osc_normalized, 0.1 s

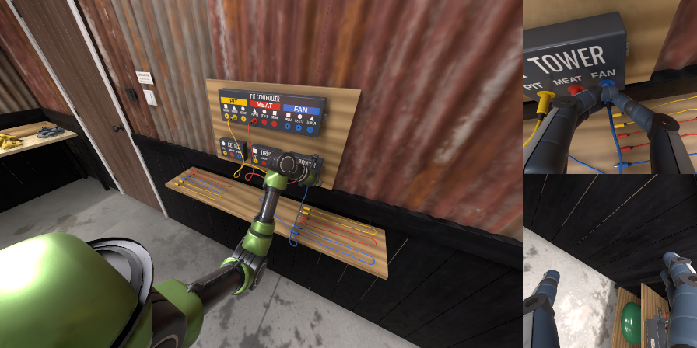R 383 -245 738, 85 -24 -47, 23 -63 74, 126, tips 0 -75 146, 12 74 147, -12 74 147. L 737 130 1088, 82 -3 -57, -18 -96 -20, 2, tips 0 12 144, 12 2 142, -12 -15 146. Base. Head 27 34. Camera 111 41 1515, 73 38 -57, 46 -89 0

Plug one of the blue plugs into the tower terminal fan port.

[0.000, 0.000, 0.000, 0.000, 0.000, 0.000, -1.00, 0.000, 0.000, 0.000, 0.000, 0.000, 0.000, 0.000, 0.000, 0.000, -0.101, 0.013, 0.030, 0.006, 0.003, 0.028, 0.79, 0.000, 0.000, 0.000, 0.000, -0.016, 0.008, 0.000, 0.000, 0.000, 0.000, 0.000, 0.000, 0.000, 0.000]
